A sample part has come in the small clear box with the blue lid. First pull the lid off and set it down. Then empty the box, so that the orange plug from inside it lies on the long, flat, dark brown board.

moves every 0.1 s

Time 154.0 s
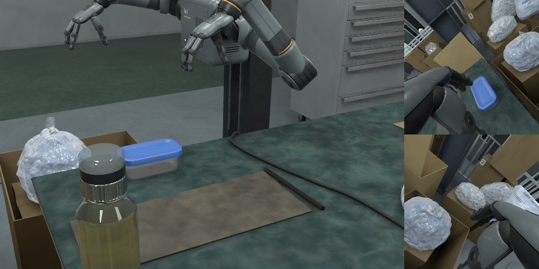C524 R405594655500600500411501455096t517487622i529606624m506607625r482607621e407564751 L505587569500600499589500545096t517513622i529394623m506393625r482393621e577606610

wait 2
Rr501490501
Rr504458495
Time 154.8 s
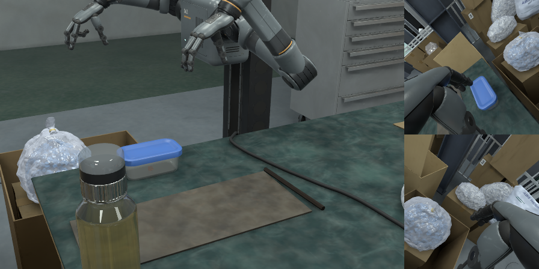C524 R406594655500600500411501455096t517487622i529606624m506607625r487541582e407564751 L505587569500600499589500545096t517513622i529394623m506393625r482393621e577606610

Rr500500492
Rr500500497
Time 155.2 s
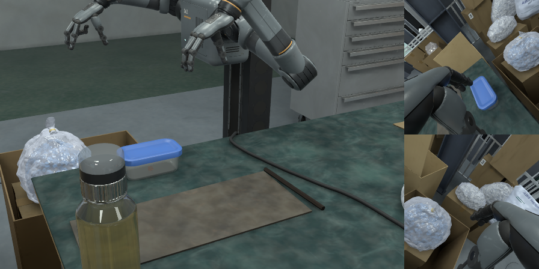C524 R406594655500600500411501455096t517487622i529606624m506607625r487540567e407564751 L505587569500600499589500545096t517513622i529394623m506393625r482393621e577606610

Lr504542495
Lr505563468
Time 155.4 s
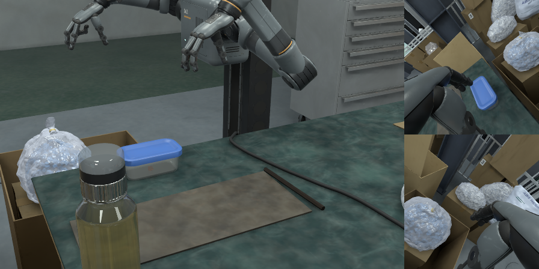C524 R406594655500600500411501455096t517487622i529606624m506607625r487540567e407564751 L505587569500600500589500545096t517513622i529394623m506393625r484420621e577606610

Lr504553450
Lr501526455
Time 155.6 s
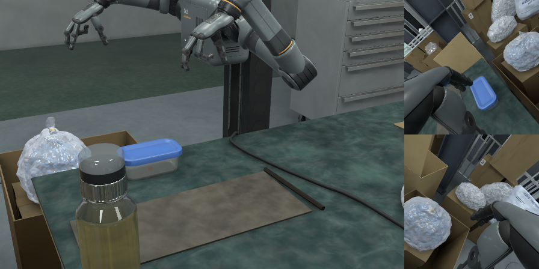C524 R406594655500600500411501455096t517487622i529606624m506607625r487540567e407564751 L505587569500600499589500545096t517513622i529394623m506393625r487459584e577606610

hold
Lr500501493
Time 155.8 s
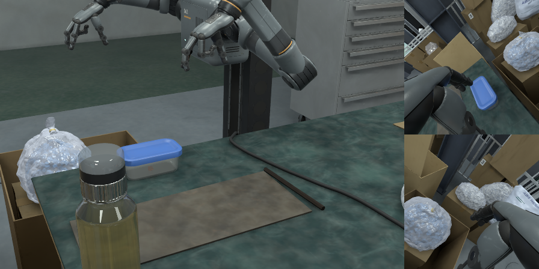C524 R406594655500600500411501455096t517487622i529606624m506607625r487540567e407564751 L505587569500600499589500545096t517513622i529394623m506393625r487461571e577606610

Lr500499495
Lr500499496
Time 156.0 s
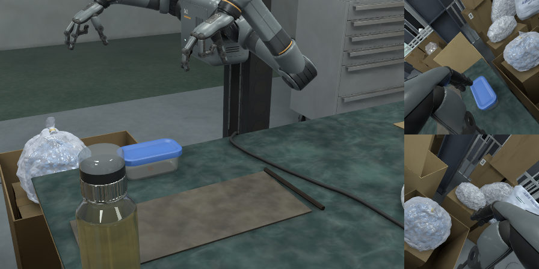C524 R406594655500600500411501455096t517487622i529606624m506607625r487540567e407564751 L505587569500600499589500545096t517513622i529394623m506393625r487460569e577606610

L497502499502498500500
L492506498504495499500e495499496
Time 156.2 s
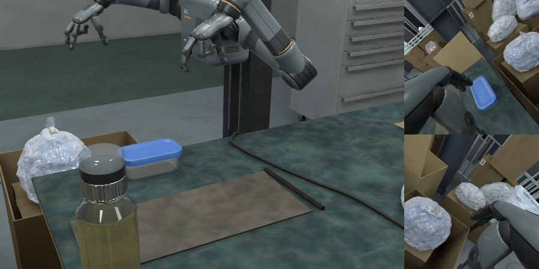C524 R406594655500600500411501455096t517487622i529606624m506607625r487540567e407564751 L504588569500600501589499546096t517513622i529394623m506393625r487460567e576606610

L487509496506492499500e492501494
L482513494508489499500e490500493
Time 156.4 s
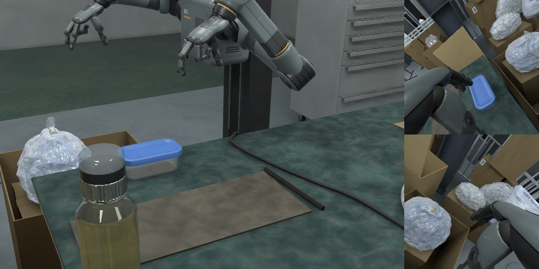C524 R405594655500600500411501455096t517487622i529606624m506607625r487540567e407564751 L501590568501600507585495553096t517513622i529394623m506393625r487460567e575606609

L478516493509486498500e487500491
L474519493510483497500e483499489
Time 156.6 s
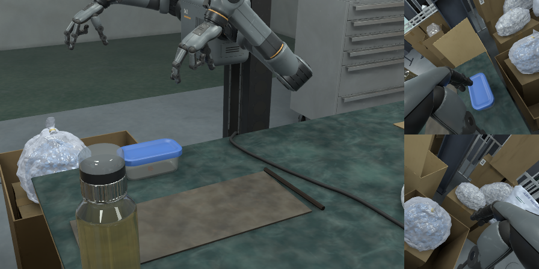C524 R406594655500600500411501455096t517487622i529606624m506607625r487540567e407564751 L497593567501599512580491559096t517513622i529394623m506393625r487460567e572606607

L471523492510480496500e482499489
L469525491509477495500e482497489
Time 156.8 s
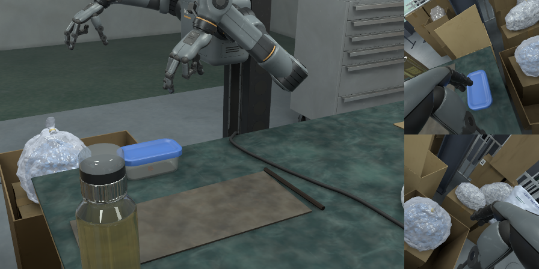C524 R405594655500600500411501455096t517487622i529606624m506607625r487540567e407564751 L489599565502597522567482572096t517513622i529394623m506393625r487460567e568605604

L469527491507474495500e481497489
L469529490505472494500e481497489
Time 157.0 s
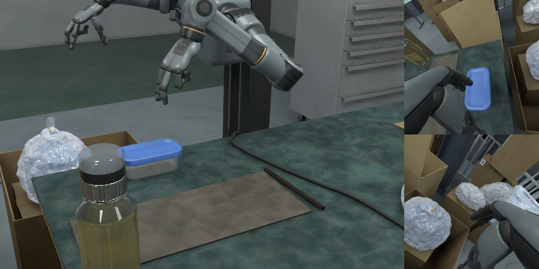C524 R405594655500600500411501455096t517487622i529606624m506607625r487540567e407564751 L483605563501596528550475583096t517513622i529394623m506393625r487460567e564604602

L471530489503471494500e480495489
L474529488500470494500e480494490
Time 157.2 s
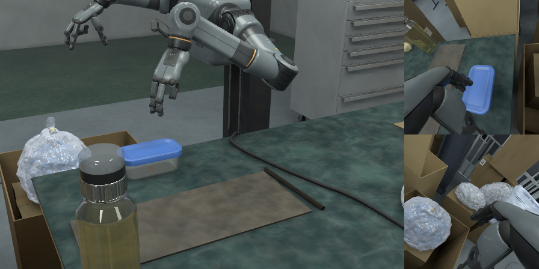C524 R405594655500600501411501455096t517487622i529606624m506607625r487540567e407564751 L477611561500595530530471591096t517513622i529394623m506393625r487460567e560603599

L477528486496470494500
L481526485493471495500
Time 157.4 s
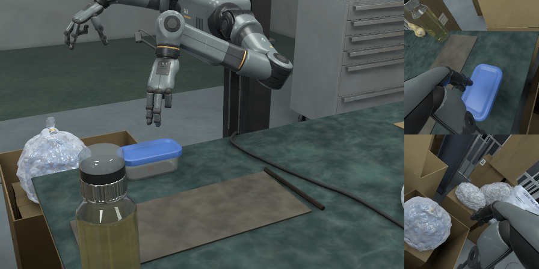C524 R405594655500600501411501455096t517487622i529606624m506607625r487540567e407564751 L473616558498596528513473595096t517513622i529394623m506393625r487460567e555601597

L486523484491473496500e485492493
L490520484489475497500e487492494
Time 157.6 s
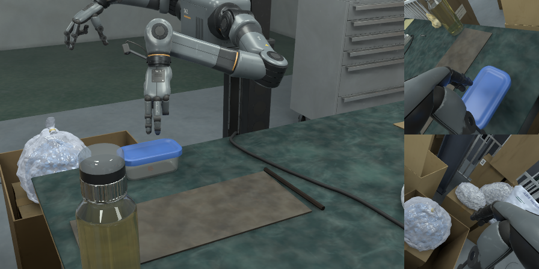C524 R405594655500600501411501455096t517487622i529606624m506607625r487540567e407564751 L470621554497598521493478597096t517513622i529394623m506393625r487460567e552600595

L493516484488477498500e489493495
L496513485487480499500e491494496
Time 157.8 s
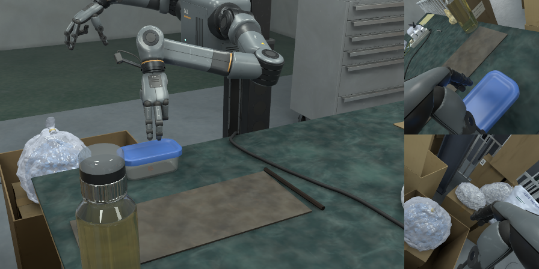C524 R405594655500600501411501455096t517487622i529606624m506607625r487540567e407564751 L468625549496599510471489595096t517513622i529394623m506393625r487460567e549598594

L498509486488484500500e492492496
L499506488490487500500e494493497
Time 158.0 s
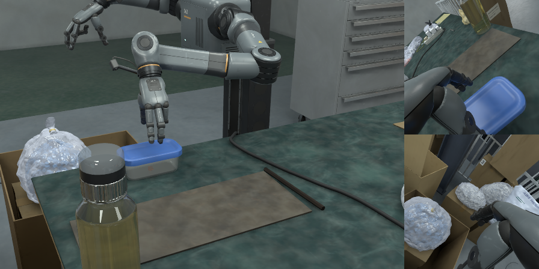C524 R405594655500600501411501455096t517487622i529606624m506607625r487540567e407564751 L468627546495600501461498592096t517513622i529394623m506393625r487460567e547597593

L500504491492491500500e496495498
L501503495495494500500e498498499
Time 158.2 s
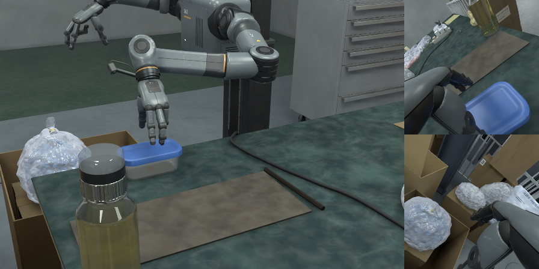C524 R405594655500600500411501455096t517487622i529606624m506607625r487540567e407564751 L468628544496600495455503590096t517513622i529394623m506393625r487460567e546595592

L501501497
hold
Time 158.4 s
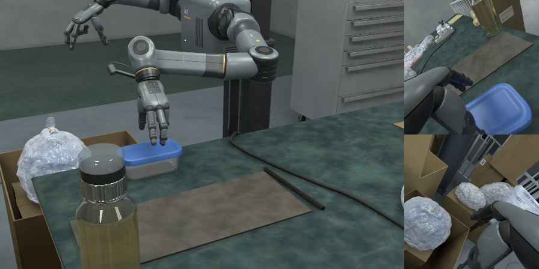C524 R405594655500600501411501455096t517487622i529606624m506607625r487540567e407564751 L468628544496600494454503589096t517513622i529394623m506393625r487460567e546595592

hold
hold
L499504501499500500500
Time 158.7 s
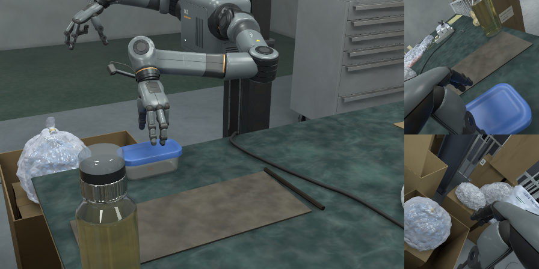C524 R405594655500600500411501455096t517487622i529606624m506607625r487540567e407564751 L468628544496600494454503589096t517513622i529394623m506393625r487460567e546595592

L498510502
L498516502
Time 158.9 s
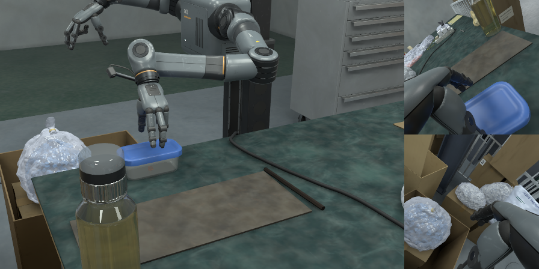C524 R405594655500600500411501455096t517487622i529606624m506607625r487540567e407564751 L467630544496600493454504589096t517513622i529394623m506393625r487460567e546596592

L498520501
L499522500
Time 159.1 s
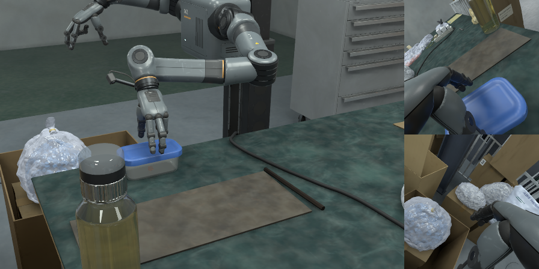C524 R405594655500600500411501455096t517487622i529606624m506607625r487540567e407564751 L467635544496600493454504589096t517513622i529394623m506393625r487460567e545598593

L500521500
L501515501
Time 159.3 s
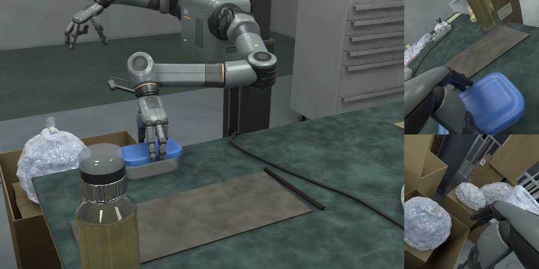C524 R405594655500600500411501455096t517487622i529606624m506607625r487540567e407564751 L467639544496600493454504589096t517513622i529394623m506393625r487460567e545600593

L501507500
L500502500
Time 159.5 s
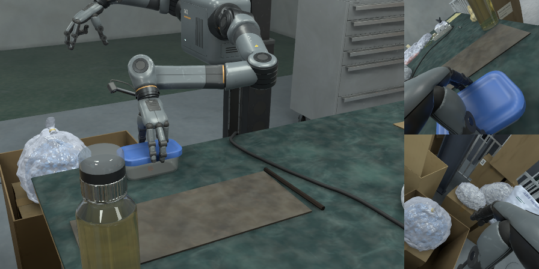C524 R406594655500600500411501455096t517487622i529606624m506607625r487540567e407564751 L467640544496600493454504589096t517513622i529393623m506393625r487460567e546600594

hold
Lt500497501m500503500
Lt500495501m500505500
Lm500505500
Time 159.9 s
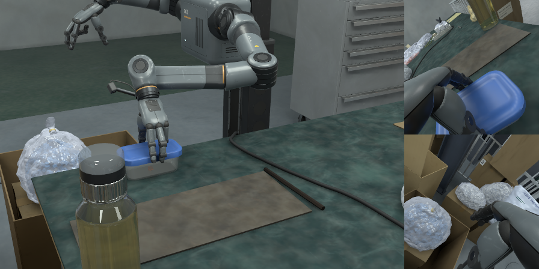C524 R405594655500600500411501455096t517487622i529606624m506607625r487540567e407564751 L467640544496600493454504589096t517512622i529393623m506394625r487460567e546600594

Lt500501499m500501500
Lt500494502i499507502m500506500r500500499
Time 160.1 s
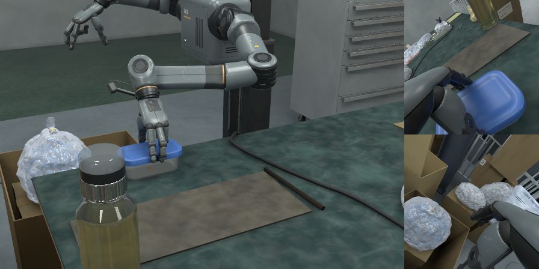C524 R406594655500600500411501455096t517487622i529606624m506607625r487540567e407564751 L467640544496600493454504589096t517510622i529393623m506396624r487460567e546600594

Lt500486503i499511503m500510500r500500497
L500500501t500479504i499512503m500512500
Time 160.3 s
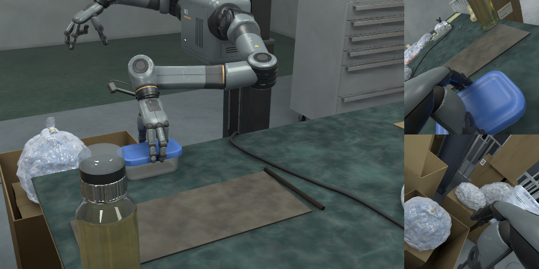C524 R406594655500600500411501455096t517487622i529606624m506607625r487540567e407564751 L467640544496600493454504589096t517510623i529396624m506398624r487460566e546600594

Lm500511501r500500497
Lr500500497
